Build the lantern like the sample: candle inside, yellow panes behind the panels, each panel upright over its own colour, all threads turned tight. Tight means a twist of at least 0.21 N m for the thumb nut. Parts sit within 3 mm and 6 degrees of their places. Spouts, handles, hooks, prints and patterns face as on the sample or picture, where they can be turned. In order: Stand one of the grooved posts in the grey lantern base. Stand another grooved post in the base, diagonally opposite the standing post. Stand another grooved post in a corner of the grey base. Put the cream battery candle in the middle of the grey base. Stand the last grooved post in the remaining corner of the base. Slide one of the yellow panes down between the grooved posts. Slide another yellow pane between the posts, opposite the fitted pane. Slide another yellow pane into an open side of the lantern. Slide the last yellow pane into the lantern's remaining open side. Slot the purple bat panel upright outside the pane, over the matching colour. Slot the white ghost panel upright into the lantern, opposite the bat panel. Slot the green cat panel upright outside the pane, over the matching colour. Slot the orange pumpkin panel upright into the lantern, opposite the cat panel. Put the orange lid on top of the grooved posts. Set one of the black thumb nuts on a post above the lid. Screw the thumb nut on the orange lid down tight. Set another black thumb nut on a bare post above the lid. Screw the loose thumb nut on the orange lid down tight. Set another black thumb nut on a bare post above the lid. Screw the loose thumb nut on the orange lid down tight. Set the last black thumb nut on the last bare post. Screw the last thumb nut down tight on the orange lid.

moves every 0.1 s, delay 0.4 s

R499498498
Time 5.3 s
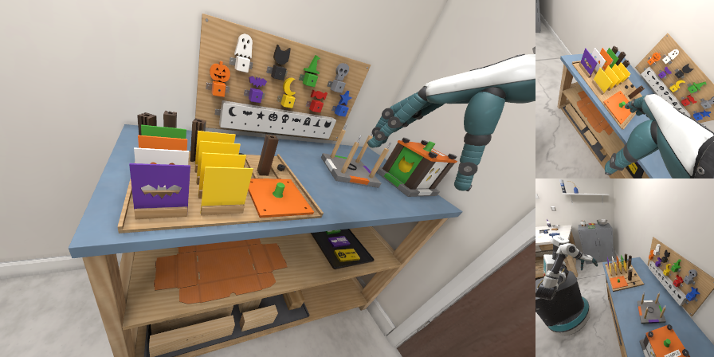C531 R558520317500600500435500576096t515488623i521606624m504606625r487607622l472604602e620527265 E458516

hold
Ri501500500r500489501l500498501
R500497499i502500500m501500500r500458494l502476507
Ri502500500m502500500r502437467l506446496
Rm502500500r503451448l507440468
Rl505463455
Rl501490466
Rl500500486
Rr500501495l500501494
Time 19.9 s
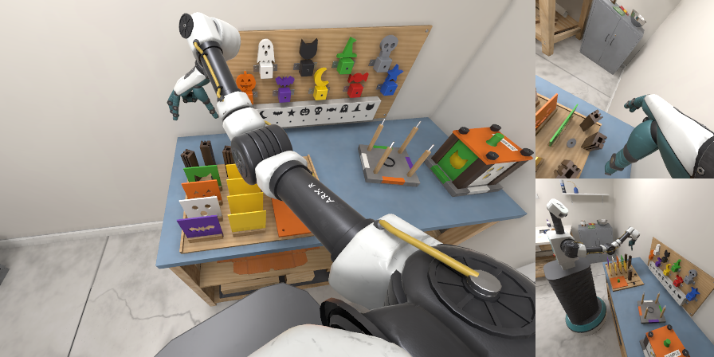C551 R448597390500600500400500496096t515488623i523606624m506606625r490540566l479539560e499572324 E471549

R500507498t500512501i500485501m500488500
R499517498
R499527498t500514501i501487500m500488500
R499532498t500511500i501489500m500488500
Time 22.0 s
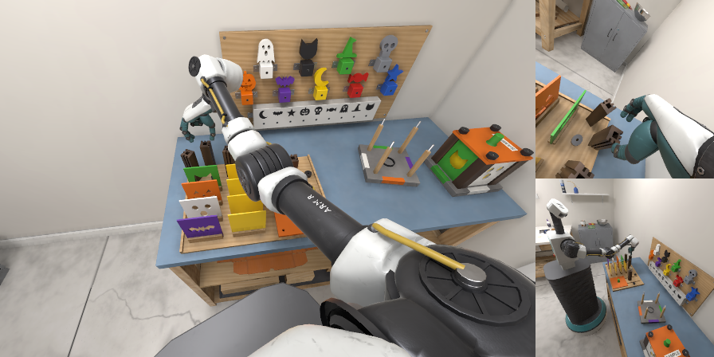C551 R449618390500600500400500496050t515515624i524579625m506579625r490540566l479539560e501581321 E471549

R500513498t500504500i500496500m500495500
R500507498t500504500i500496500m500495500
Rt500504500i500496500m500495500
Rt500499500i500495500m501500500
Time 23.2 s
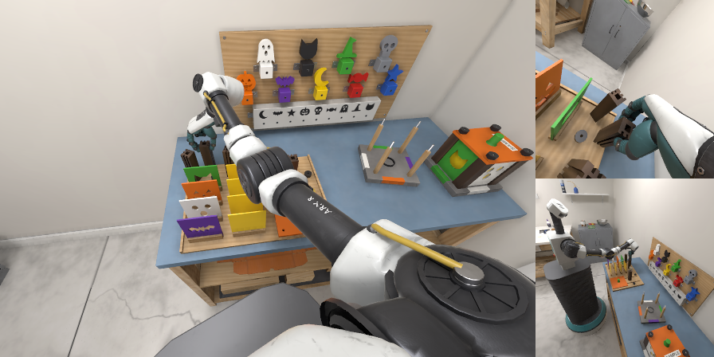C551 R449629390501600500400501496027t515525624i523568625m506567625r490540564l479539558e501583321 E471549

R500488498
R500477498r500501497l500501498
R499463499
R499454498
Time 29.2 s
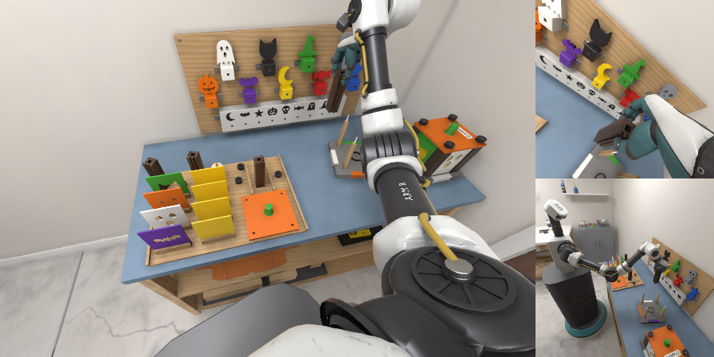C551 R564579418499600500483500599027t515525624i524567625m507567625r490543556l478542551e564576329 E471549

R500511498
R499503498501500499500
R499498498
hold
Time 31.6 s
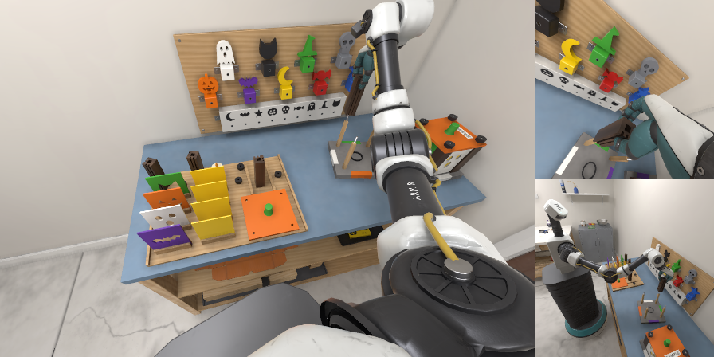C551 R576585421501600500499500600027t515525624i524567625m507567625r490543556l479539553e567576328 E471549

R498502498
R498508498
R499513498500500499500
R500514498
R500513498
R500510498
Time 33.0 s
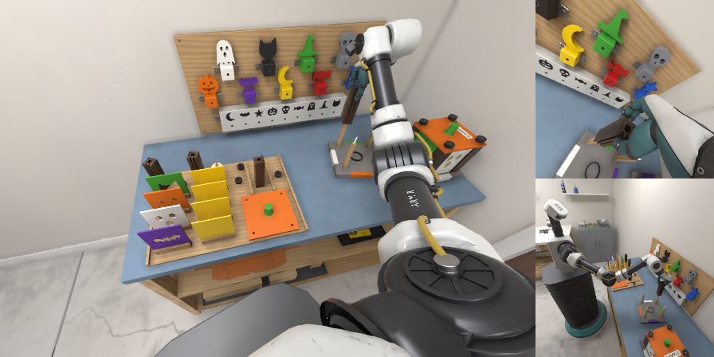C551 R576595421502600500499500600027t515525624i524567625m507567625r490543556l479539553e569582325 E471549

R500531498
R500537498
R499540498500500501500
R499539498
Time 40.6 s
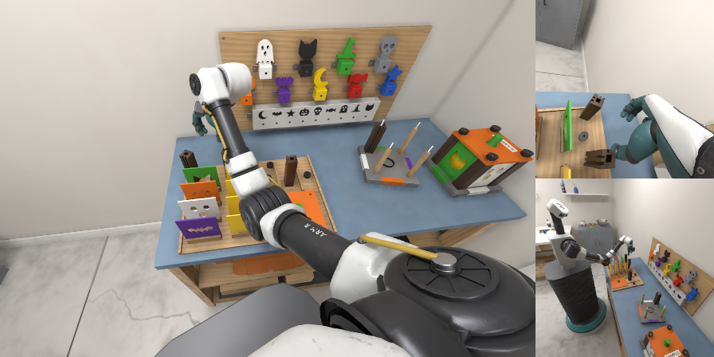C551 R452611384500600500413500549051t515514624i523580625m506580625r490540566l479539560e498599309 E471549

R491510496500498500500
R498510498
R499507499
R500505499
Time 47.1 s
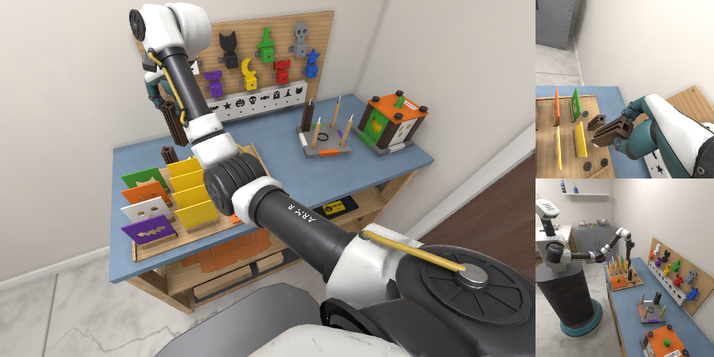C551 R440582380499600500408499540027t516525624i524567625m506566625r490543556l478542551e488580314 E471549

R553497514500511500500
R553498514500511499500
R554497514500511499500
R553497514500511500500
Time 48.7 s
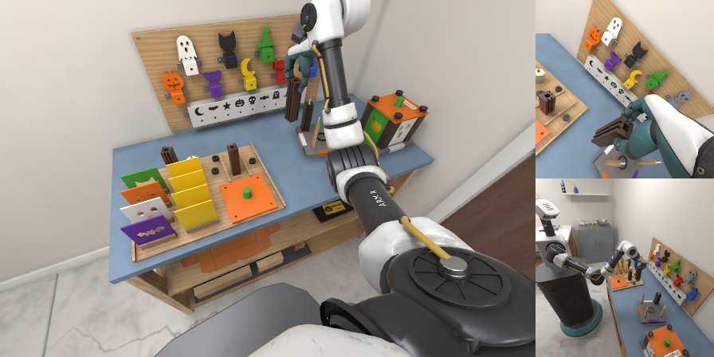C551 R529579406499600501449498586027t516525624i524567625m506566625r490543556l478542551e551586329 E471549

R553497514501511500500
R553497514501511500500t500520494
R553497514501511499500
R550499513501511499500
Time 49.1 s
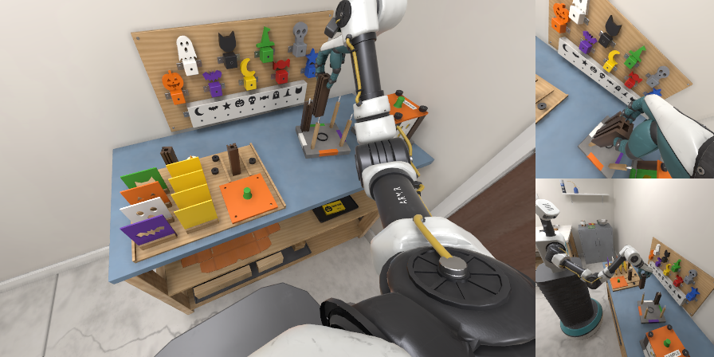C551 R551579413499600502464498593027t516525624i524567625m506566625r490543556l478542551e563580328 E471549

R543503511501509499500
R527510506501506500500
R510515501
R501511498
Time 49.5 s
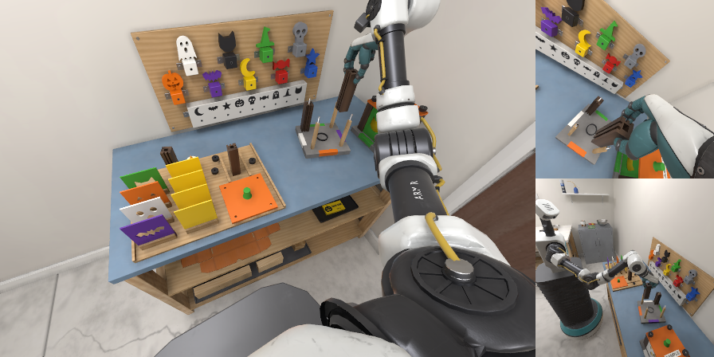C551 R573579419499600502479498598027t515525624i523566625m506567625r490543556l478542551e569573328 E471549

R498503498500500499500
hold
hold
Rt502520495l501499502
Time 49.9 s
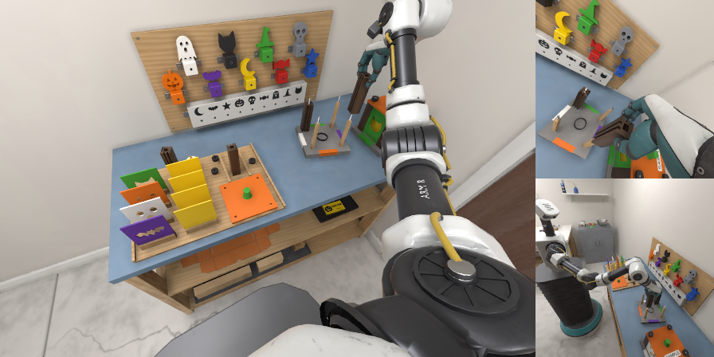C551 R580584421499600503484497599027t515525624i523566625m506567625r490543556l478542551e571573327 E471549

hold
Rl501499502
Rl501499501
Rl501498501
hold
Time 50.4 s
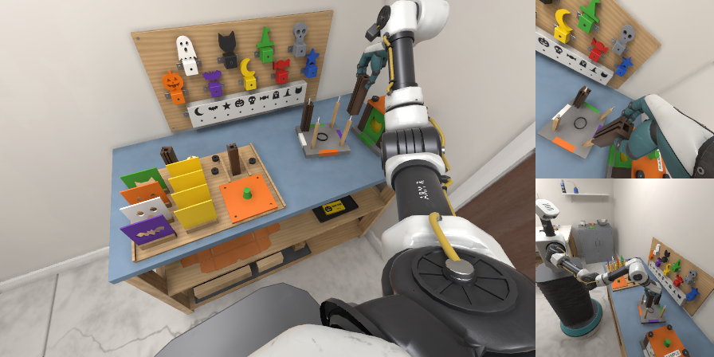C551 R580585422500600503484497599027t515525624i523566625m506566625r490543556l478541552e571573327 E471549

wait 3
R500502498500501500500
R500506498
R500511498
R500514498
R500513498
R499510498500501500500
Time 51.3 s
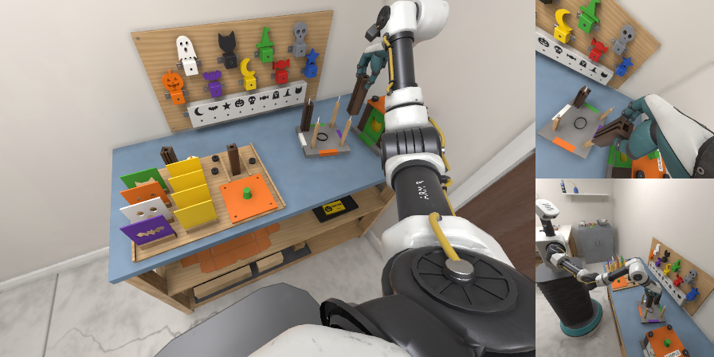C551 R580586422500600502485498599027t515525624i523566625m506566625r490543556l479539553e571574327 E471549

R499507498
R499507498
hold
R500500498
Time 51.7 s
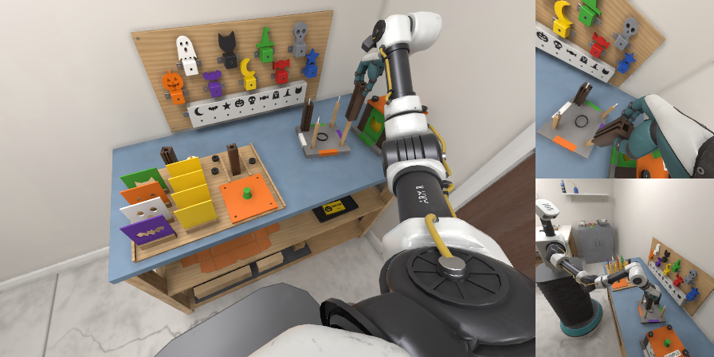C551 R581592422500600502485498599027t515525624i523566625m506566625r490543556l479539553e573577325 E471549

hold
hold
R500508498
R500519498
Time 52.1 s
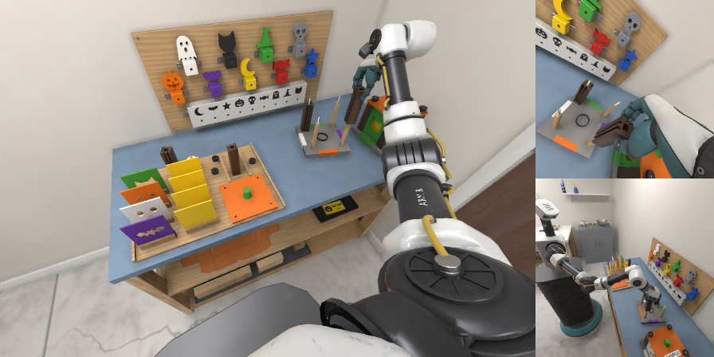C551 R580595422500600502486498599027t515525624i523566625m506566625r490543556l479539553e573579324 E471549

R499530498
R499536498500499499500
R499540497
R499539497
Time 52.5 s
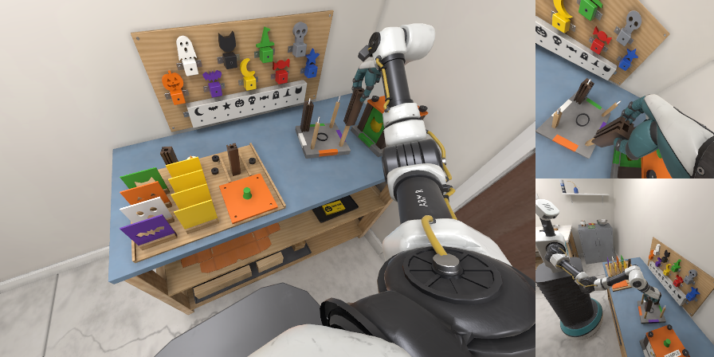C551 R581599422500600502486498599027t515525624i523566625m506566625r490543556l479539553e574580323 E471549

R499533498
R499526498
R500517498
R500509498500500500500
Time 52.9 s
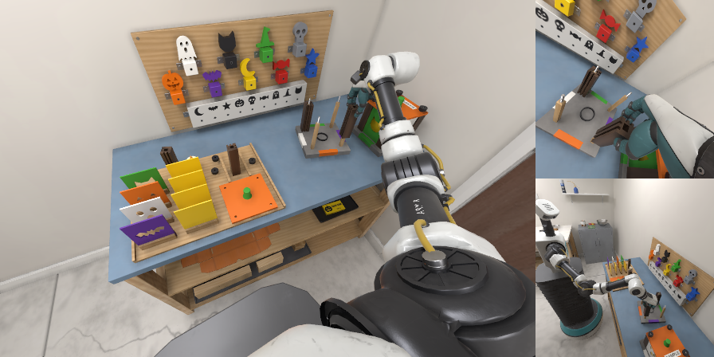C551 R581615422501600502485498599027t515525624i524567625m506566625r490543556l479539553e575587319 E471549

R499503498
hold
hold
hold
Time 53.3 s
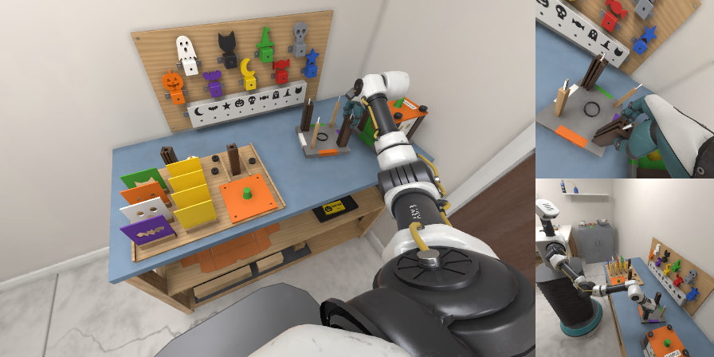C551 R581624422501600502485498599027t515525624i524567625m506566625r490543556l479539553e574589318 E471549

Rt501510498i499495499m500495498
Rt499500500i500500501m500499500
Rt500498500i500502500m500502500
Rt500496500i500504500m500504500
Rt500491500i500511500m500511500r500499502l500500502
Rt500491500m500511500r500498504
R500498498t500494500i500507500r500499503l500500504
Rt500498500m500502500r500497504
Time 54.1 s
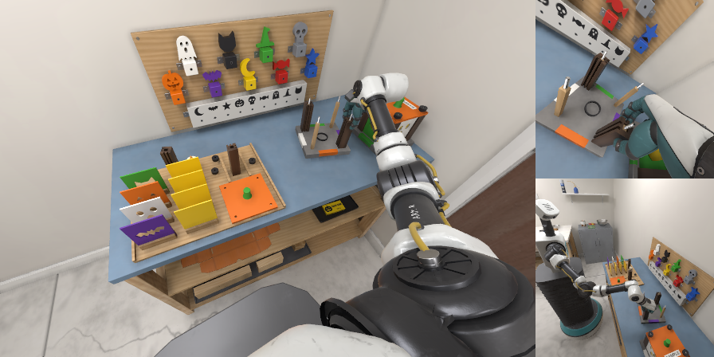C551 R580625422501600502485498599031t515522625i523568626m506568625r490543556l479539553e574589319 E471549

Rr500499505l500501503
Rl500500502
R499491498r500501503
R499481497
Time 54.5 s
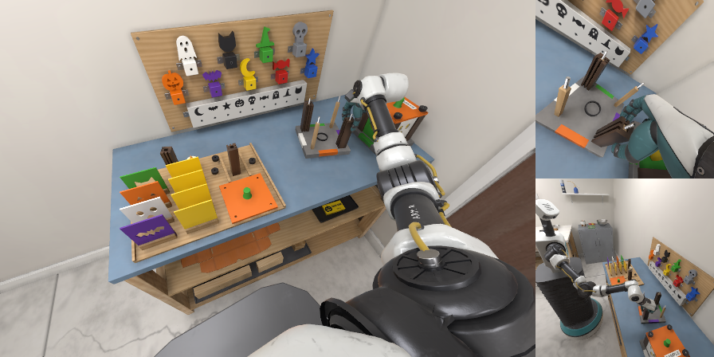C551 R581625422501600502485498599050t515514625i523579626m506580625r490541560l479539556e574589319 E471549

R493469496
R482461492500499500500r500500501
R467466488500498500500l501500501
R454480484500497500500
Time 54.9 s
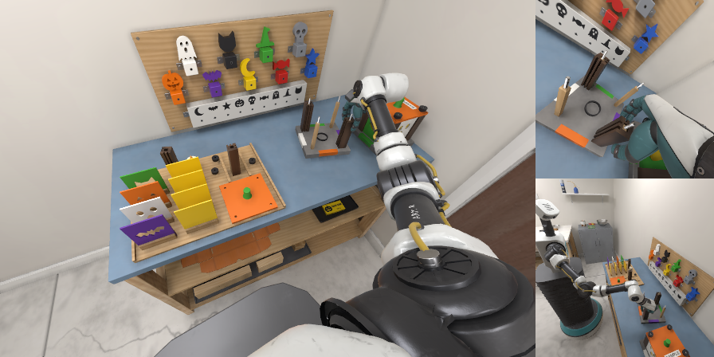C551 R580623422501600502485498599051t515514625i523579626m506579626r490540565l478539559e575589319 E471549

R446494481500497500500
R444498481500497500500
R445500481499497500500
R444500481499496501500
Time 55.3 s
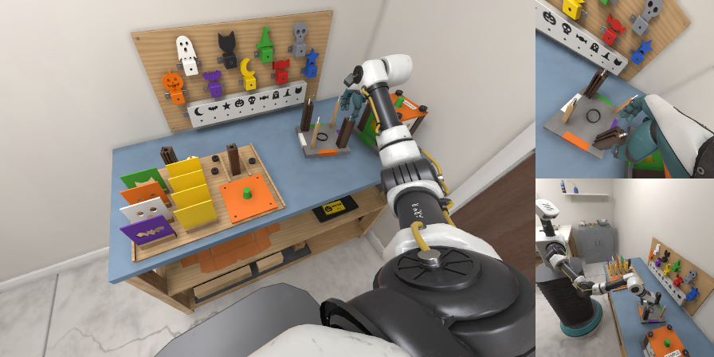C551 R571610419501600502483498599051t515514625i523579626m506579626r490540566l479539560e575590318 E471549

R444500481500496501500
R444500481500496500500
R445500481500497500500
R444500481499497500500
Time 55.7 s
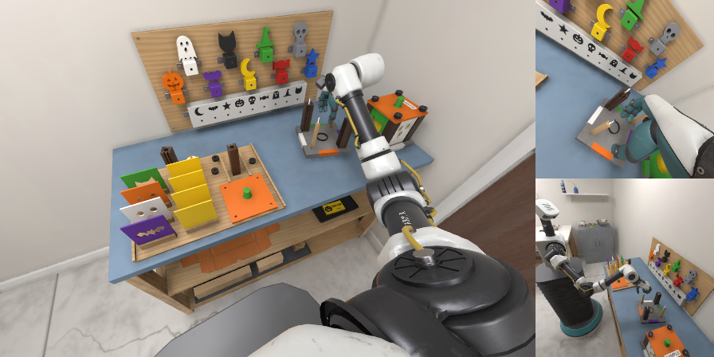C551 R548610411501600502479499598051t515514625i523579626m506579626r490540566l479539560e565599316 E471549

R444500481499497500500
R444499482500496500500
R445500481500496500500
R445500481499497500500
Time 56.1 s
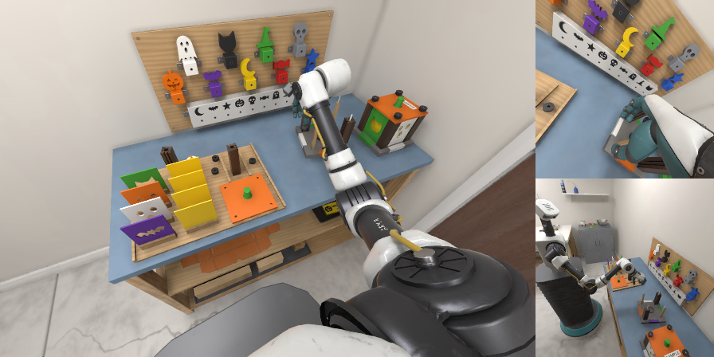C551 R525611404501600502474498597051t515514625i523579626m506579626r490540566l479539560e547607315 E471549

R445500481499497500500
R445500482499497500500
R448500482500496500500
R454501484500497500500
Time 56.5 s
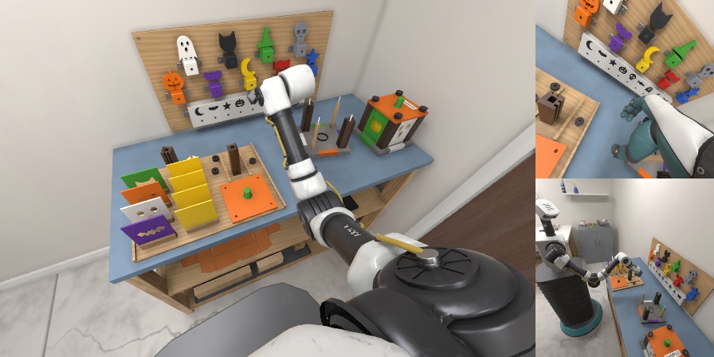C551 R502612396501600501469499595051t515514625i523579626m506579626r490540566l479539560e525610311 E471549

R467504488500498501500
R481509493
R493512497
R498510498
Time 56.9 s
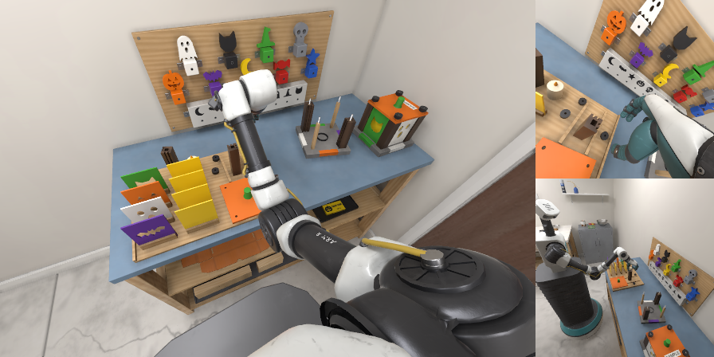C551 R480612389501600500465500594051t515514625i523579626m506579626r490540566l479539560e506609304 E471549

R499506498
R499503499
R499501499
hold
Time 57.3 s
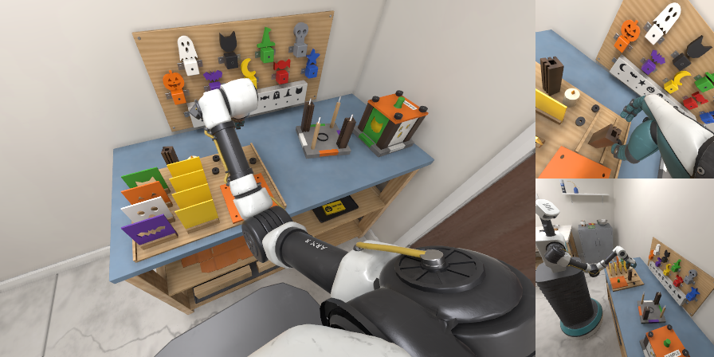C551 R473617387500600500464500593051t515514625i523579626m506579626r490540566l479539560e504610301 E471549

hold
hold
hold
R501505499t500505500i500495500m500495500
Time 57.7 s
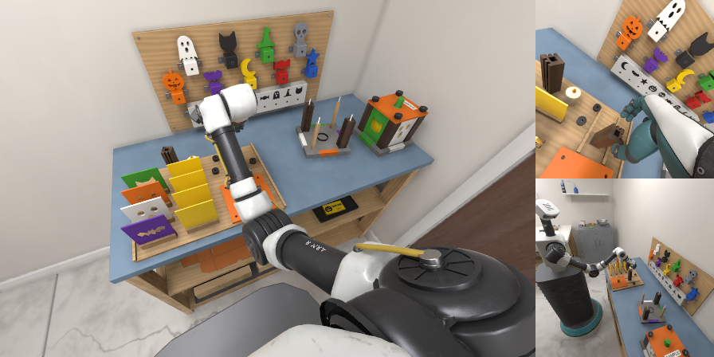C551 R473619387500600500464500593051t515514625i523579626m506579626r490540566l479539560e504610301 E471549

R501512499500499499500
R500516499t500505500i500494500m500495500
R500516499t500505500i500494500m500495500
R500515499t500505500i500494500m500495500
R500512498t500505500i500494500m500494500
R500506498t500505500i500494500m500494500
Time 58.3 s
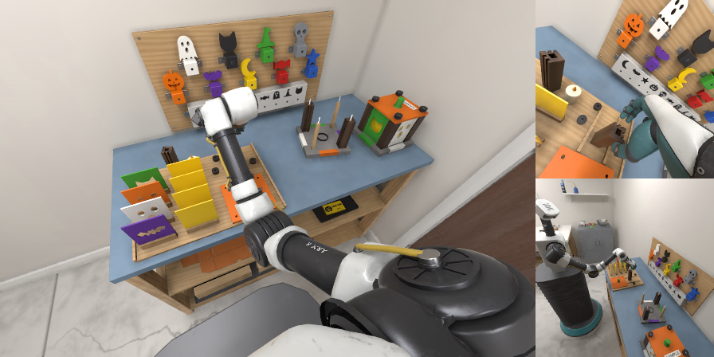C551 R473622387501600500463500593042t515518625i523575626m506575626r490540566l479539560e505612299 E471549

Rt500505500i500494500m500494500
R499499499t500505499i500497499m500498499
R499499499t501513497i499495498m500496498r500500498l500501498
Rt502521494i499492497m500493496r500500497l500500497
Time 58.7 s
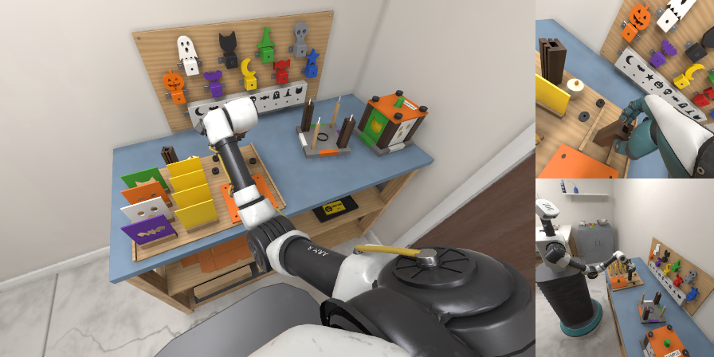C551 R473628387501600500463500593030t515523625i523568626m506568626r490540566l479539560e506614298 E471549

Rt502521494i499490497m499491496l501500497
Rt502521494i499489497m499489496r500500497l501500497
Rr500500497
Rr500500497l500500498
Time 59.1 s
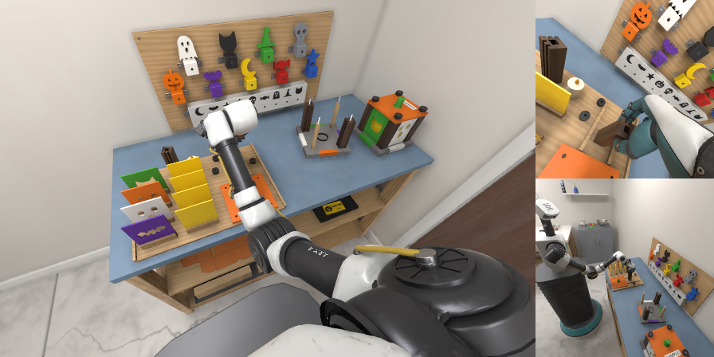C551 R473629387501600500463500593027t515524625i523566625m507567626r490540565l479539559e506614298 E471549

Rr500500497l500500498
R500496499
R500488499r500501497l500501498
R501477499
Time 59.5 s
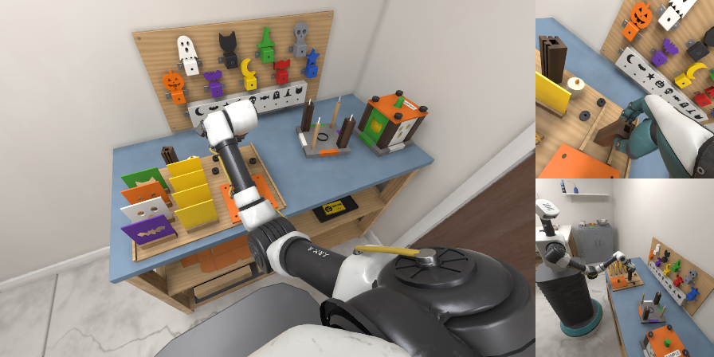C551 R473629387501600500463500593026t515525624i524566625m506567625r491540561l479539555e506614298 E471549

R504464501500501500500
R510457503r499501499l500501499
R521455507500502500500
R530460510500503500500
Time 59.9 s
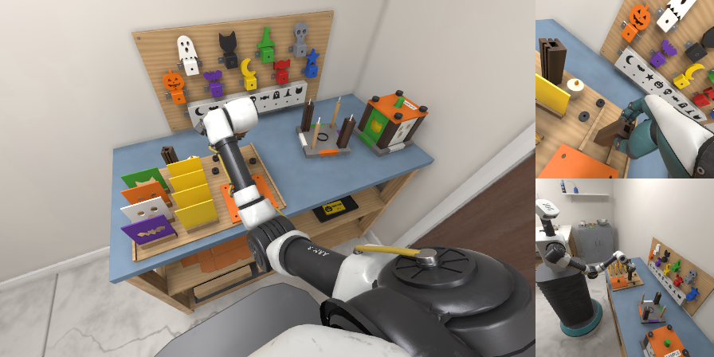C551 R474624387500600500463500593026t515525624i524566625m506567625r491541558l479540552e505613299 E471549

R539467514500504500500r500501499l500501499
R544473516500504500500
R546477517500505500500
R546478516500505500500
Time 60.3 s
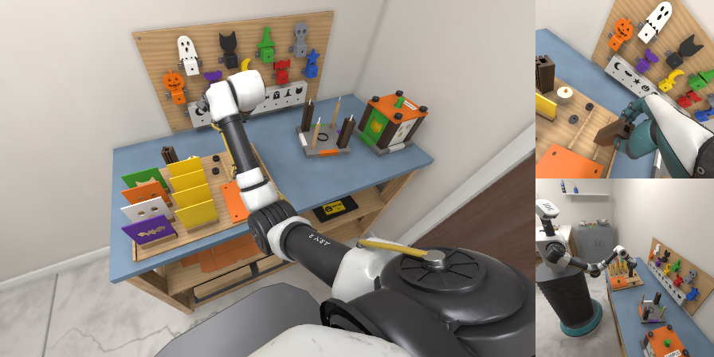C551 R482608391500600500466500594026t515525624i524566625m506567625r490541557l478541552e508607308 E471549

R546479516500505500500
R546479516500505500500
R546478517500504500500
R546478517501504500500
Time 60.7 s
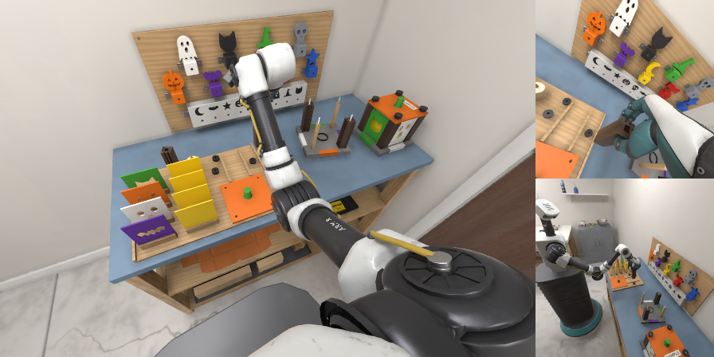C551 R500598398500600500472500596026t515525624i524566625m506567625r490542556l478542551e522602318 E471549

R546479517501505500500
R546479516500505500500
R545479516500505500500
R546479516501505499500
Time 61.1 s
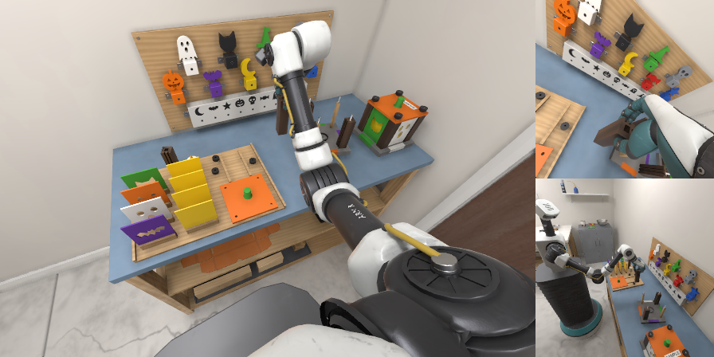C551 R520590405500600500478501598026t515525624i524566625m506567625r490542556l478542551e538595325 E471549

R542483515501504499500
R537489513501503500500
R522501507500502500500
R508511502
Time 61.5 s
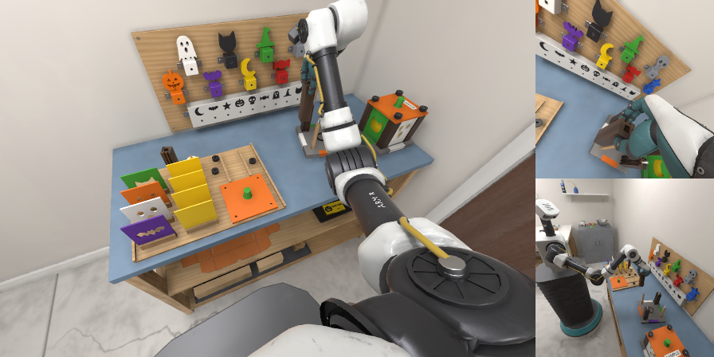C551 R539583413500600499485501599026t515525624i524566625m506567625r490542556l478542551e549586329 E471549

R500510499
hold
hold
Rr500501499l501499502
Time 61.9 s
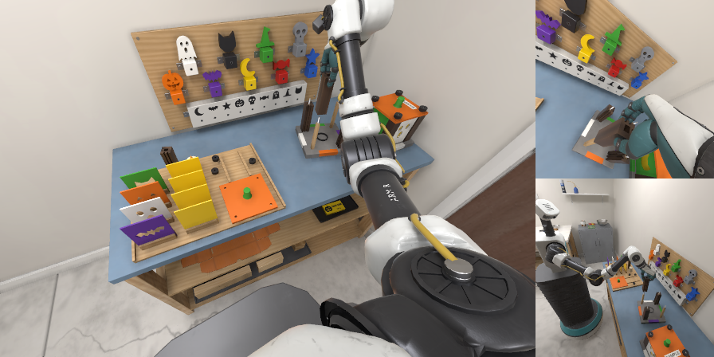C551 R549583417500600499488501599026t515525624i524566625m506567625r490542556l478542551e554582330 E471549

hold
Rl501499502
Rl501499501
Rl501498501
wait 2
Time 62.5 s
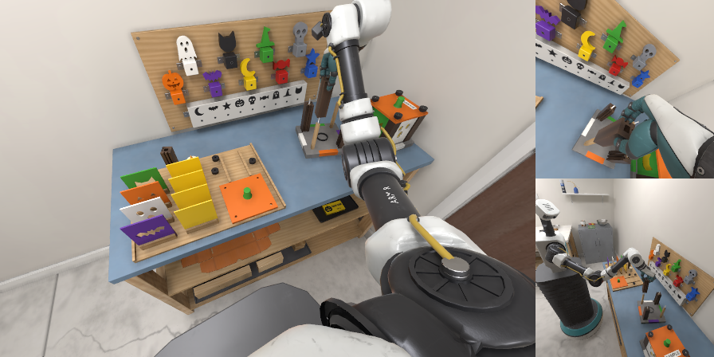C551 R549584417500600500488500599026t515525624i524566625m506567625r490543556l479540553e554583329 E471549

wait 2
R499503498
R499508497500500501500
R500513497
R500514498
R499513499
R499511499
R499509498
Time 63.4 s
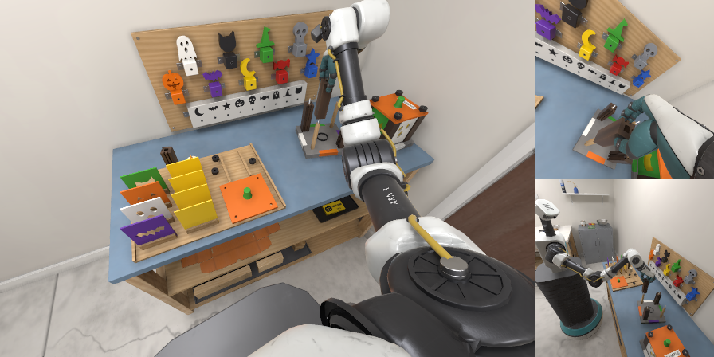C551 R549587417500600499488501599026t515525624i524566625m506567625r490543556l479539553e556585328 E471549

R500506498
R500503498
hold
hold
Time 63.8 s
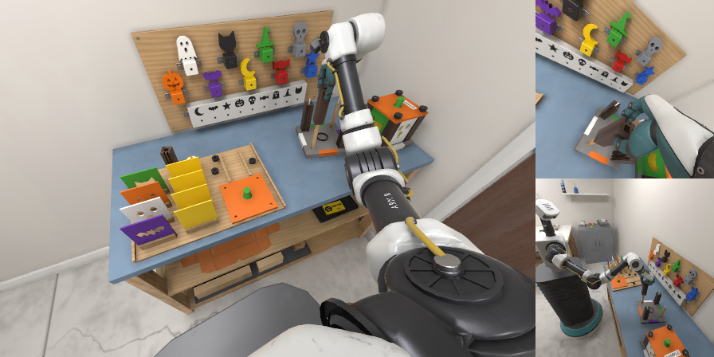C551 R549593417500600499488501599026t515525624i524566625m506567625r490543556l479539553e557588326 E471549

hold
R499507498
R499518499
R500530499
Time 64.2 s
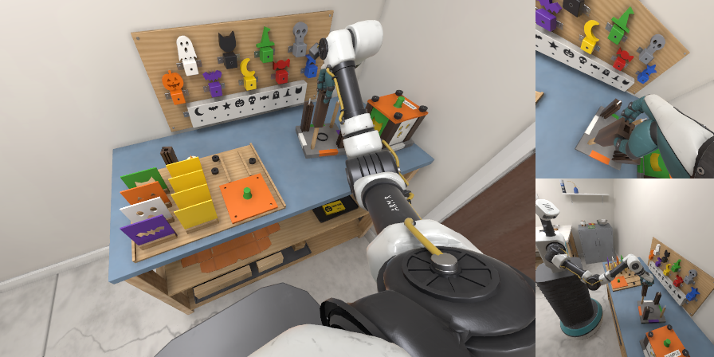C551 R549595417500600499488500599026t515525624i524566625m506567625r490543556l479539553e558589326 E471549

R500537499
R500541498
R499539498500500499500
R499532498
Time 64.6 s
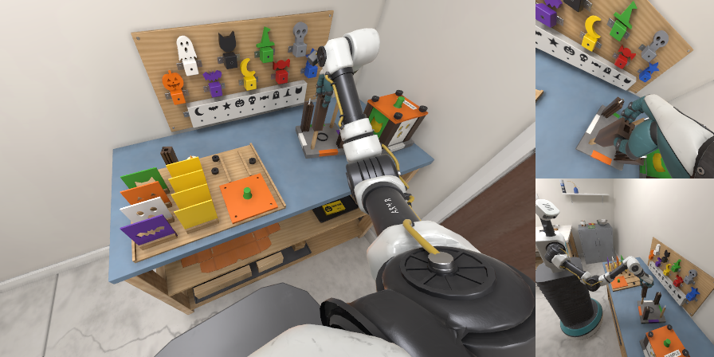C551 R549602417500600500488500599026t515525624i524566625m506567625r490543556l479539553e559592323 E471549

R499525498
R499516498
R499509498
R499503498
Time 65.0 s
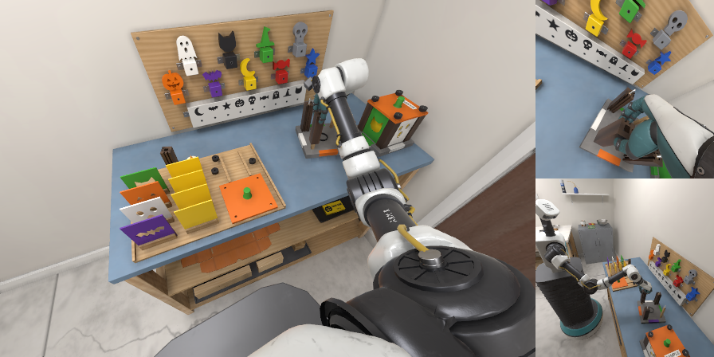C551 R549619417500600499488501599026t515525624i524566625m506567625r490543556l479539553e560599319 E471549

hold
hold
Rt502516496i499492498m500492497l500499501
Rt500505499i500497499m500497499l500500501
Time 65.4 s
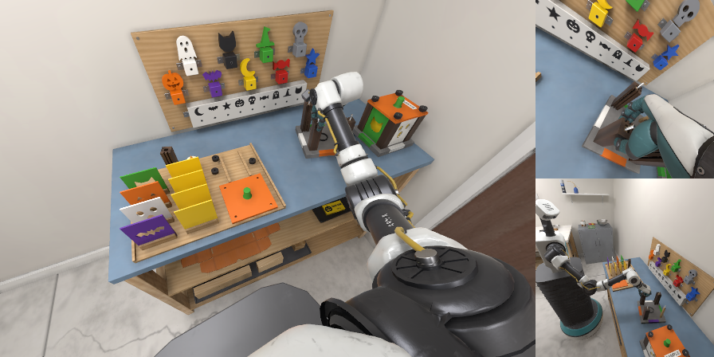C551 R549624417500600499488501599026t515525624i524566625m506567625r490543556l479539553e560601317 E471549

Rt500499500i500501500m500501500l500501500
Rt500497500i500503500m500503500l500501499
Rt500495500i500505500m500505500
Rt501485500i500516500m500515500r500498504l500500502
R500498499t500489500i500513500m500512500l501500504
Rt500493500r500498507l501499503
Rt500499500i500501500r500499504l501499502
Rl500500502
